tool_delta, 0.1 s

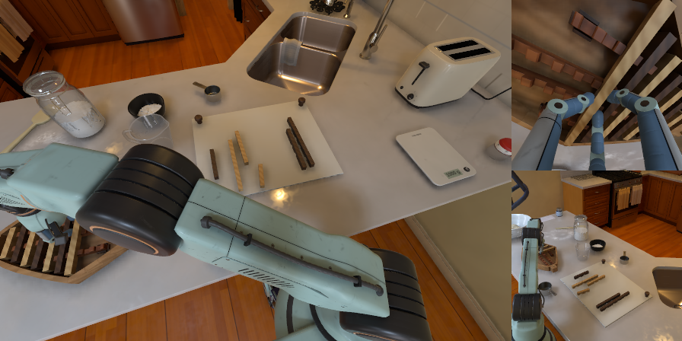R -489 545 161, -14 99 1, -96 -13 -25, 23, tips 0 -12 148, 19 13 147, -20 13 146. Base. Camera 596, 0 86 52, 100 0 0

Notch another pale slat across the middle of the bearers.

R500500500500500500486t500504497i501497499m499497499 B500500500
